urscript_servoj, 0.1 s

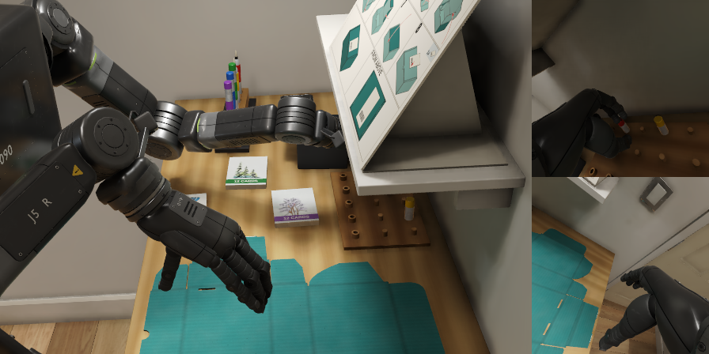R joints 90 60 -78 133 61 -87 72, 408 -200 261, 0 0 -100, 100 0 0, 96, tips 15 -12 123, 21 106 124, 4 106 125, -13 107 122, -28 104 102. L joints 27 26 -19 93 -13 -71 64, 599 347 94, 38 11 -92, -69 -63 -36, 27, tips 15 -26 124, 24 -68 125, 6 -68 125, -10 -40 66, -22 -39 60. Torso joints 313. Base. Camera 598 -794 807, -17 83 -54, 99 17 -5
servoj([1.5643, 1.0462, -1.3605, 2.3267, 1.0630, -1.5159, 1.2599]) # right
rq_move(0) # right
set_thumb([0.015, -0.012, 0.123]) # right
set_index([0.021, 0.106, 0.124]) # right
set_middle([0.004, 0.106, 0.125]) # right
set_ring([-0.013, 0.107, 0.122]) # right
set_little([-0.028, 0.104, 0.102]) # right
servoj([0.4761, 0.4503, -0.3340, 1.6200, -0.2273, -1.2331, 1.1125]) # left
rq_move(183) # left
set_thumb([0.015, -0.026, 0.124]) # left
set_index([0.024, -0.068, 0.125]) # left
set_middle([0.006, -0.068, 0.125]) # left
set_ring([-0.010, -0.040, 0.066]) # left
set_little([-0.022, -0.039, 0.060]) # left
set_torso([0.313])
set_base([0.000, 0.000, 0.0000])

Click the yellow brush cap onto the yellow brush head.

servoj([0.5773, 0.3607, -0.3677, 1.4704, -0.2481, -1.2260, 1.1134]) # left
rq_move(178) # left
set_thumb([0.015, -0.024, 0.124]) # left
set_index([0.024, -0.069, 0.125]) # left
set_middle([0.006, -0.069, 0.125]) # left
set_little([-0.021, -0.039, 0.059]) # left
set_base([0.000, 0.000, -0.0004])
